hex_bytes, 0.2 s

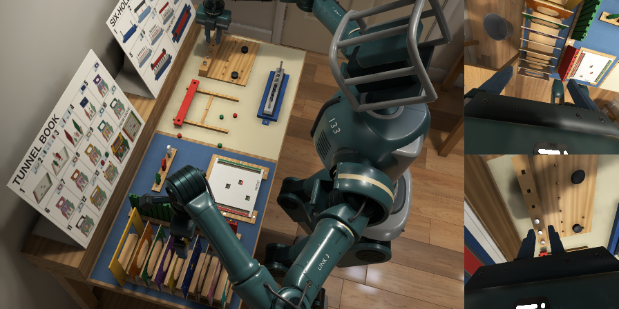R -20 1162 1220, -1 100 -2, 96 0 -27, 26. L -54 984 425, 1 100 0, 26 0 97, 110. Base. Camera 2067, 3 84 54, 100 -4 0

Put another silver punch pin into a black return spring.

81B7CD993800800800C2F800800800800800800000800800800
